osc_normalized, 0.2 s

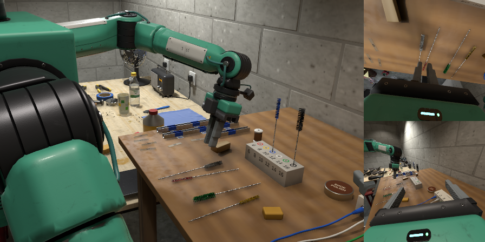R 555 -421 215, 56 83 -7, 83 -55 13, 110. L 539 34 93, -29 2 -96, -12 -99 1, 14. Camera 18 -623 488, 51 78 -38, 84 -54 1

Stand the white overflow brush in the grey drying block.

[0.000, 0.000, 0.000, 0.000, 0.000, 0.000, -1.00, -0.077, 0.061, -0.096, 0.039, 0.330, 0.001, 0.75]
